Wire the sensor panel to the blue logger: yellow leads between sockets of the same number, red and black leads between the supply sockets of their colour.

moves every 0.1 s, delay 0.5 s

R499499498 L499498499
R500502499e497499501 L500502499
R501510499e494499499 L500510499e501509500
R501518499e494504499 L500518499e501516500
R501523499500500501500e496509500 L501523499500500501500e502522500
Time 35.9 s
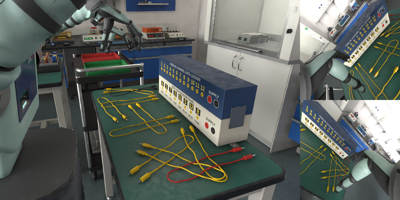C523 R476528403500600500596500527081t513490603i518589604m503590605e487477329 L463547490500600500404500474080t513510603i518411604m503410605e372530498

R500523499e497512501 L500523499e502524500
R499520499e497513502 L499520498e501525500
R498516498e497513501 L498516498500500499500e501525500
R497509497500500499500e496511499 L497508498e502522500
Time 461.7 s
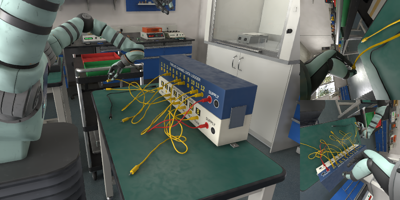C523 R510504422556580480469543585009t513524604i513554605m505537563e458475352 L444591529460576450579501438001t513470604i514449605m506462553e416520529

L506496496500482500500
L507497496500482500500
L507497496500482500500
Re502501502 L507496496500482500500e493512506
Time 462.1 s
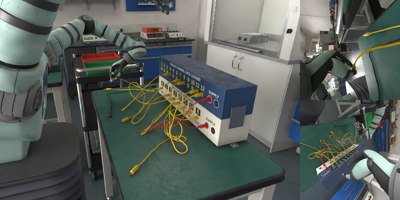C523 R510504422556580480469543585009t513524604i513554605m505537563e458475352 L448590527475576440593501462001t513470604i514449605m506462554e416522530

L507497497500481500500
L508497497500481500500
L510497498500482500500
L511498498500482500500
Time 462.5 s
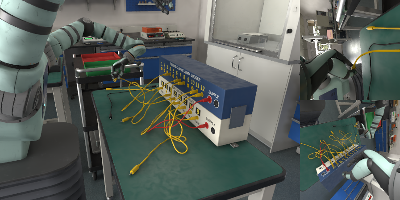C523 R510504422556580480469543585009t513524604i513554605m505537563e458475352 L452589526492576436599501489001t513470604i514449605m506462554e414526532

L512498498500482500500
L512498498500482500500
L512499498500482500500
L512499498500482500500
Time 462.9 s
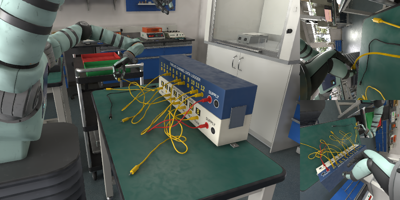C523 R510504422556580480469543585009t513524604i513554605m505537563e458475352 L456589525510576436598502518001t513470604i514449605m506462554e410530534

L512498498500481500500
L512498498500481500500t501492498
L512498497500482500500
L512498497499482500500t502491497i501509498m500500499
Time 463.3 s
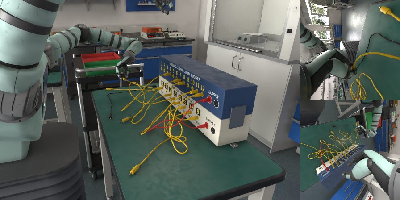C523 R510504422556580480469543585009t513524604i513554605m505537563e458475352 L462589525527577441590502544001t513470604i514449605m506462554e407533536

L512499496499482500500t502489496i501511497
L512501495500482500500t502488496i502512496
L513502493500482500500t501487495i502514495
L513503492500482500500t501485494i502515494
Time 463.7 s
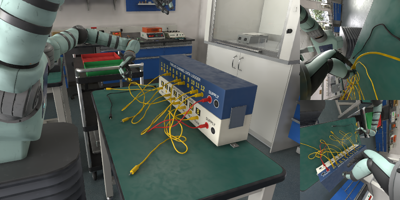C523 R510504422556580480469543585009t513524604i513554605m505537563e458475352 L469589525542577451574502567001t513470604i514449605m506462554e404535537

L513504492500482500500i502515494
L513505491500482500500e496498501
L514504491500482499500
L514504491500482499500
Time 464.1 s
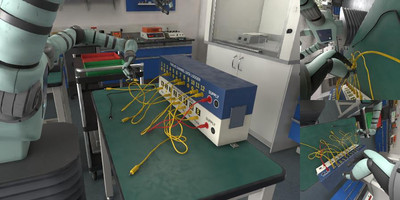C523 R510504422556580480469543585009t513524604i513554605m505537563e458475352 L475589524553577464553503585001t514469604i513449605m506462553e399535538

L514505491500482500500
L515506490500482500500
L517507488500482500500
L518508487500482500500
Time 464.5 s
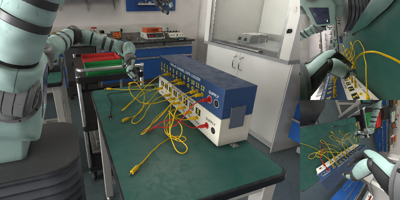C523 R510504422556580480469543585009t513524604i513554605m505537563e458475352 L481592521561577480528504596000t514469604i513449605m506462553e396535539

L520509486500483499500
L520510486500485499500
L519509488500488499500
L516507491500492499500
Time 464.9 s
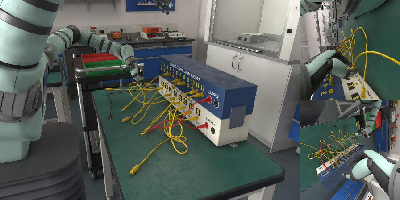C523 R510504422556580480469543585009t513524604i513554605m505537563e458475352 L489595518564577497500504600000t514469604i513449605m506462553e395535539

L511504493500495500500
L507502496t500488496i502512496
L503500498t499493498i501508498
L500499498t499494498i501506498
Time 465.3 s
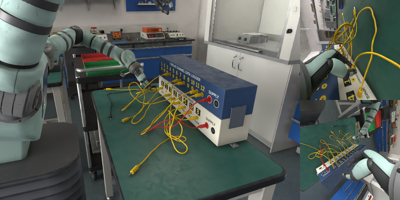C523 R510504422556580480469543585009t513524604i513554605m505537563e458475352 L497600513563577513474505597000t514469604i513449605m506462553e400535538

hold
Lm500500501
L500498499
L502498501
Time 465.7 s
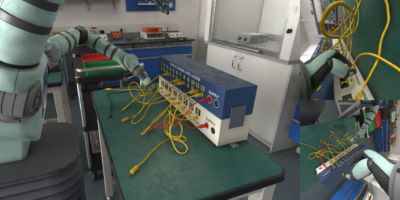C523 R510504422556580480469543585009t513524604i513554605m505537563e458475352 L503603511562577518466505594000t514469604i513449605m506462553e406536537

L504498502
L507498503500501500500
L509497504
L508498503
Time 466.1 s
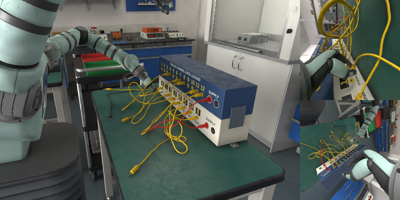C523 R510504422556580480469543585009t513524604i513554605m505537563e458475352 L503603511562577518466505594001t513469604i513449605m506462553e406536537

L507498502
L505498501
L503498500
hold
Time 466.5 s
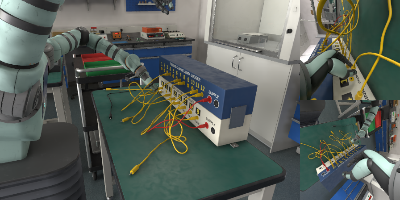C523 R510504422556580480469543585009t513524604i513554605m505537563e458475352 L505603512562577517467505594001t513469604i513448605m506462553e408537537

Lt500492497i501508498
Lt500490496i501510497
Lt501489496i502511496m500500499
L501498500t501487495i503514495
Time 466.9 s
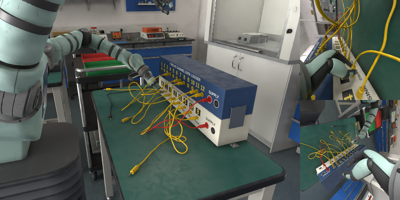C523 R510504422556580480469543585009t513524604i513554605m505537563e458475352 L509603513562577517467505594001t513469604i513449605m506462553e410538536

L502498500t501485494i503515494
L503499500
L504499501
L505499502
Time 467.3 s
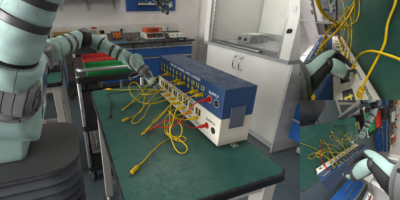C523 R510504422556580480469543585009t513524604i513554605m505537563e458475352 L509603514562577517467505594001t513469604i513448605m506462553e410538536

L505500502
L505499501
L504498501
hold
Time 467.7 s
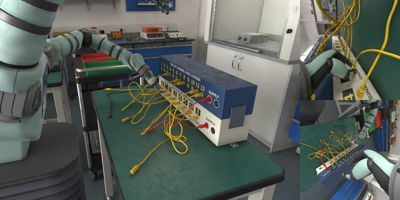C523 R510504422556580480469543585009t513524604i513554605m505537563e458475352 L510603514562577517467505594000t514469604i514449605m506462553e411538536

hold
Lt498487495i501514495
L500498500t499494498i500507498
L498498498t500501500i501500500
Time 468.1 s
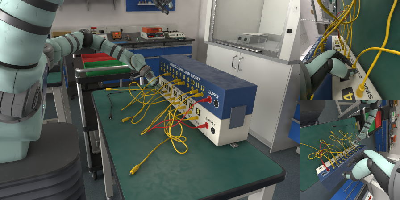C523 R510504422556580480469543585009t513524604i513554605m505537563e458475352 L511603514562577517467506594000t515468604i514449605m506462552e412539535

L499498498i501499500
Lt501501500i501498500
Lt500501500i500498500
Lt500502500i500498500
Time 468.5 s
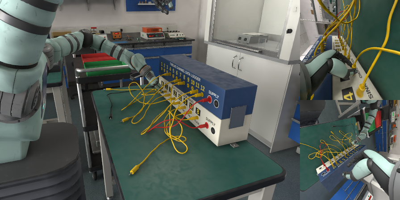C523 R510504422556580480469543585009t513524604i513554605m505537563e458475352 L511603514561577517467506594000t515468604i514449605m506462552e412539535

L497498497500498500500t500502500
L495499496500496499500t500503500i499500500m500500501
L494500495501494499500t499504500i499500500m500501505
L493500495501493499500t498504500i498499500
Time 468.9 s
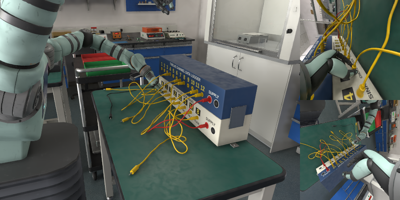C523 R510504422556580479469543585009t513524604i513554605m505537563e458475352 L511603514562577517467505594003t515471604i515447605m506462552e412539536

L494499495501494498500m499500505
L495499496501495499500m499500505
L497499497500497500500t499501500
hold
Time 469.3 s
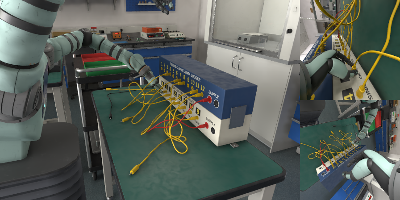C523 R510504422556580480469543585009t513524604i513554605m505537563e458475352 L510603514562576519464506593006t515473604i515445605m506462553e411538536

L499498499m500500502
hold
Lt500498500i500502500
Lt500496500i500504500
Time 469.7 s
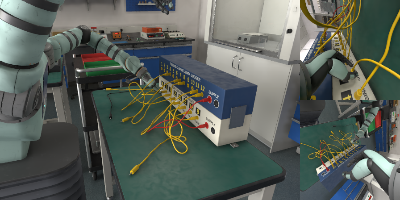C523 R510504422556580480469543585009t513524604i513554605m505537563e458475352 L507604512561575526456505589010t513476604i513444605m505463559e410534535

Li500504500
Lt500497500i500504500
Lt500497500i501504500
Lt500497500i501504500
Lt499497500i500505500
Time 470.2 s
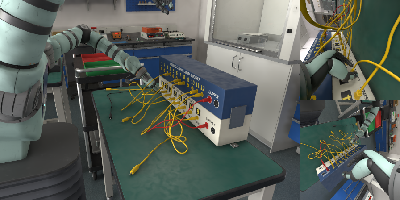C523 R510504422556580480469543585009t513524604i513554605m505537563e458475352 L507604512561575526455506589009t513476604i513445605m505464562e410533535

Lt499497500i500504500
Lt499497500i500505500
Lt500499500i500501500
Lt501497499i501505498
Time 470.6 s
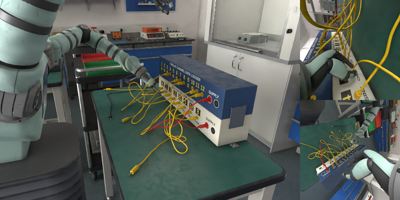C523 R510504422556580480469543585009t513524604i513554605m505537563e458475352 L507604512561575526455506589003t513472604i513450605m505464562e410533535

Lt501491497i502510496m500500498
Lt501488496i502513495m500500497
Li502512496
Lm500500497
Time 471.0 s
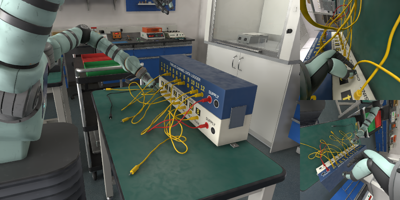C523 R510504422556580480469543585009t513524604i513554605m505537563e458475352 L507604512561575526455506589000t512470604i513453606m505464562e410533535

hold
Lm500500497
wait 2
Lm500500498
hold
L501497499499500502500
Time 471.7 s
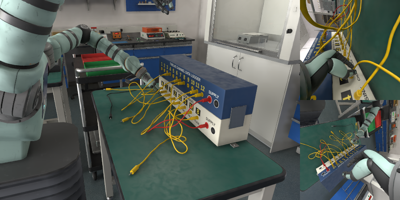C523 R510504422556580480469543585009t513524604i513554605m505537563e458475352 L507604512561575526455506589000t512469604i514455606m505463557e410533535

L502496500498500505500m500499498
L503497500499499504500
L505498501
L507498502
L508498503
L508499504
